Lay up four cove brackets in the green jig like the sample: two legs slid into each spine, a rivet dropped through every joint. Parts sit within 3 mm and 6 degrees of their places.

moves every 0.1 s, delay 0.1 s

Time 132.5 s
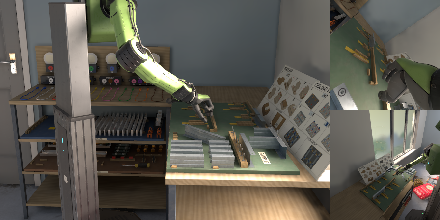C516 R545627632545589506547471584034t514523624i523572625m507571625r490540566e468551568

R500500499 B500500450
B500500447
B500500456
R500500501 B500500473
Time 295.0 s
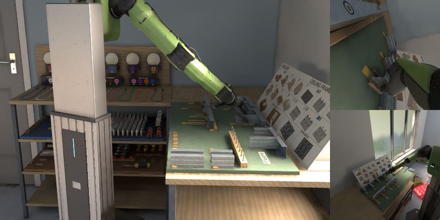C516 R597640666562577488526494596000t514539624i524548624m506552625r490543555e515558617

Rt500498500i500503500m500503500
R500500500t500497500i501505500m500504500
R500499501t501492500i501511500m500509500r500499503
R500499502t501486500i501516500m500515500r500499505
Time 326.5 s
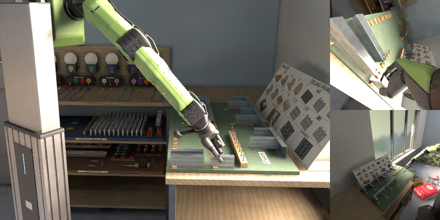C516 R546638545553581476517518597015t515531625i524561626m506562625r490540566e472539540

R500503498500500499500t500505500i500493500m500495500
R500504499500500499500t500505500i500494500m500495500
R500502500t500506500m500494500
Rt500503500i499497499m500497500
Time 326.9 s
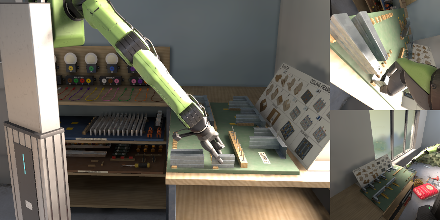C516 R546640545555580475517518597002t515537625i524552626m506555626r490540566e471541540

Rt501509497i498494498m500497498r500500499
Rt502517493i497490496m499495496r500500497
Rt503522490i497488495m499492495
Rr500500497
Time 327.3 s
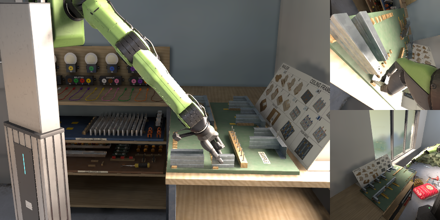C516 R546640545555580476517518597000t514539624i524551626m506553624r490541564e471541540

Rt503521491i497488495m500492496r500500497
hold
Rr500500497
hold
Rr500501497
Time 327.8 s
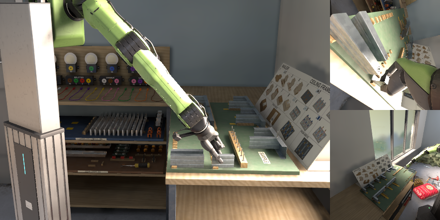C516 R546640545555580476517518597000t515539624i526550625m506552624r490541560e471541540

hold
R499499499
R500494499500499501500r500501498
R501489499500498503500
R501486499501497504500
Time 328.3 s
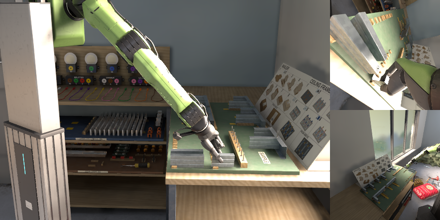C516 R547638545554581476516518597000t515539624i526550625m507552624r490542556e471540540

R501487498503497505500
R501488498504497504500
R501491499503498502500
R500494500502499501500
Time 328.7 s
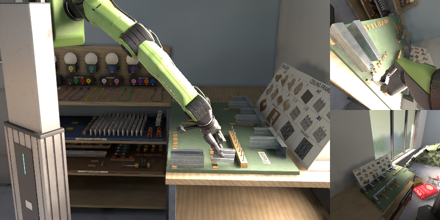C516 R547633544550585482511514598000t515539624i526549625m507552624r490542556e475535540

Rt504522491r500501500
hold
hold
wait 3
R500493499502498502500
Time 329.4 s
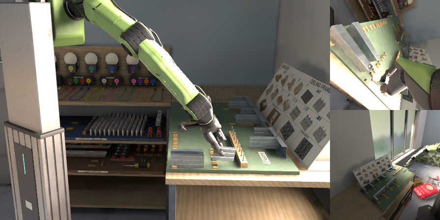C516 R547632544550585483511513599000t515539624i526549625m507552624r490543556e475535540

R502486500503496503500i494488495
R509481512500492503500
R515479526495489502500
R518478535492486501500
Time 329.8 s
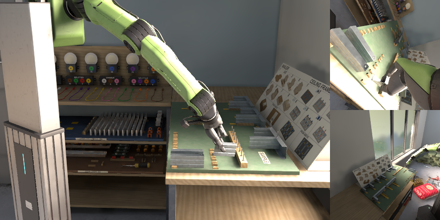C516 R548627546548587488504512599000t514539624i522550626m506552624r490543556e478531541

R517479537490484502500t506522491m499494497
R515480540490484503500
R513482541491486503500
R510489534492493502500
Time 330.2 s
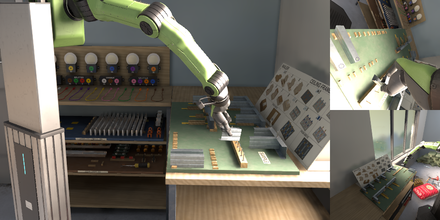C516 R556618561548587487481525595000t514539624i521550626m506552624r490543556e491517549

R508496524493501500500
R506503514494504495500
R504507507494503491500
R503508503493503489500
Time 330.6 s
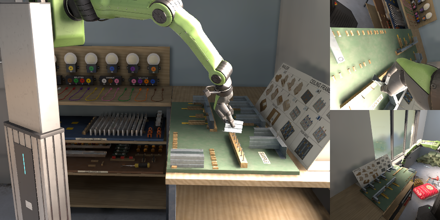C516 R560616572549585479478535591000t514539624i521550626m506552624r490543556e498511558

R502506503493503488500
R501504504493503488500
R500502504492502489500
R499500503492503489500
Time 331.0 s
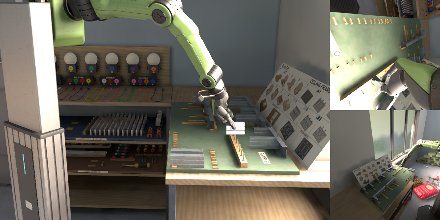C516 R562619573561572468489548587000t514539624i521550626m506552624r490543556e498511557

R498498502492503489500
R496497502492503490500t505523491i499488495m500494498
R495495502492503490500
R495493503493503490500
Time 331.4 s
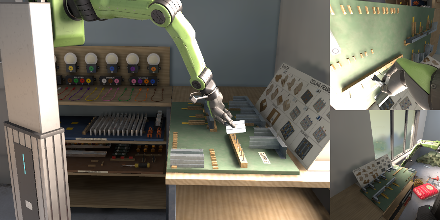C516 R561618574570557457501559581000t514539624i522550626m506552624r490543556e497511557

R495491506496503491500
R498492513504505494500
R501495518513506497500
R502498519516508497500
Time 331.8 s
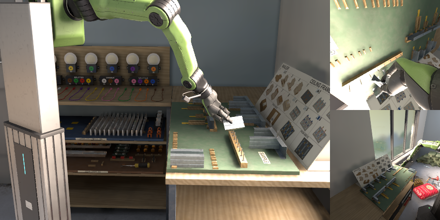C516 R560614577573547451513561578000t514539624i524550626m507552625r490543556e495513554

R502499517516510496500
R502500516516511496500
R501501517515511497500
R501502518514512497500
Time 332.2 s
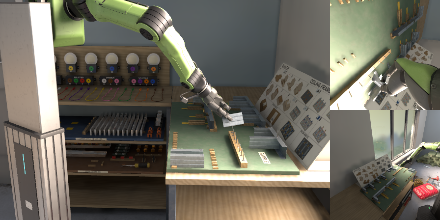C516 R560614584569555453528540587000t514539624i524550626m507552625r490543556e488524548

R501502520513513497500
R500503521513514497500
R500504522513514498500
R499506524512514499500
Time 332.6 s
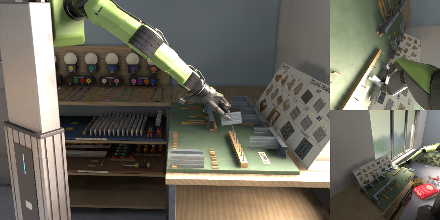C516 R560615592562562451547521586000t514539624i524550626m507552625r490543556e481539547

R499506525511515501500
R497507526511516502500
R496507526510515503500
R495506522507512503500
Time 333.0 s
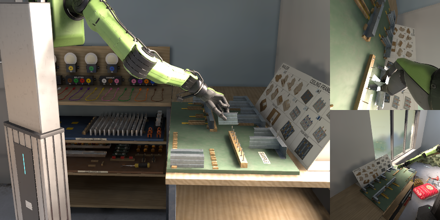C516 R559618602550571450565507575000t514539624i524550626m507552625r490543556e475556555

R496504516505508503500
R497502509503504501500i497489495m499493496
hold
R500500500500500500500
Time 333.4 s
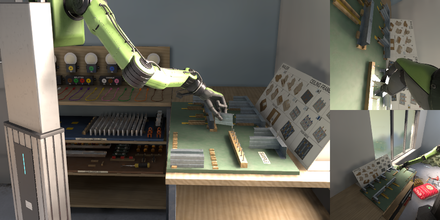C516 R557621610540577450574504567000t514539624i524550626m506552625r490543556e474564563

hold
hold
B500500507
B500500521
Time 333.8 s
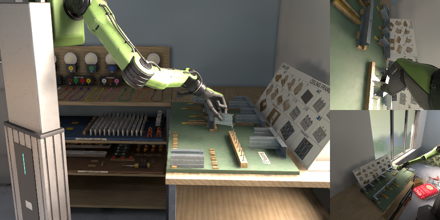C516 R557621610540577450574504567000t515540624i524550625m506552625r490543556e474564563

R500499501 B500500537
B500500550
B500500559
R499500502 B500500567
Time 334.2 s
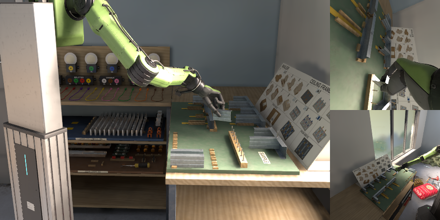C516 R557621627545577455568504574000t515540624i524550625m506552625r490543556e479564572

B500500572
R499499501 B500500573
B500500571
B500500566
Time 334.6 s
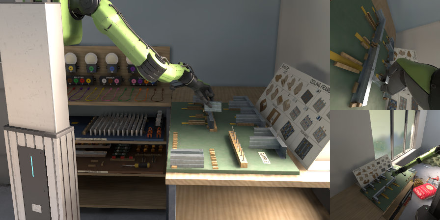C516 R551621664553577465551504586000t515540624i524550625m506552625r490543556e486565593

B500500558
R500500499 B500500547
B500500534
R501500498 B500500520
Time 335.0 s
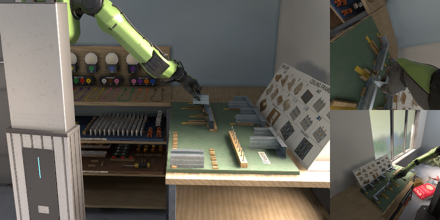C516 R540621693559577475535504594000t515540624i524550625m506552625r490543556e489565612

hold
R501500498
Rt506523490i496490496
hold
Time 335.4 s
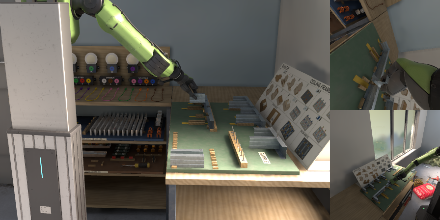C516 R538621698560577477531504595000t515540624i524550625m506552625r490543556e489564615

hold
Ri497488495
hold
hold
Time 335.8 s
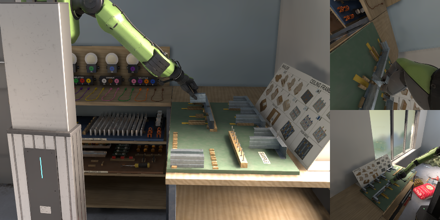C516 R538621698560577477531504595000t515540624i523551626m506552625r490543556e489564615

hold
hold
R500507500498499500500
R501516499496498500500
